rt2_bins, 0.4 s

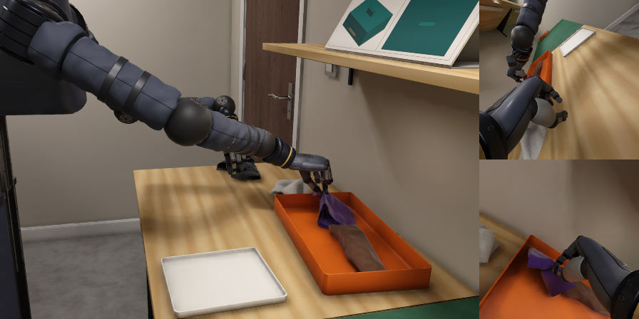R 730 -75 90, 40 -4 -91, 91 -9 41, 0, tips 15 38 125, 17 51 126, 6 45 63, -10 43 56, -22 42 51. L 526 144 85, 2 -20 -98, -11 97 -20, 10, tips 15 -29 124, 15 -65 125, 6 -44 74, -10 -40 66, -22 -39 60. Base. Camera 265 -1173 520, 20 94 -28, 98 -20 2

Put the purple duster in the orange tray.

0 117 129 115 129 132 130 254 128 128 128 128 128 128 128 128 128 128 128 128 128 128 128 128 128 128 128 128 128 229 128 128 128 128 128 128 128 128 128 128 128 128 128 128 128 128 128 128
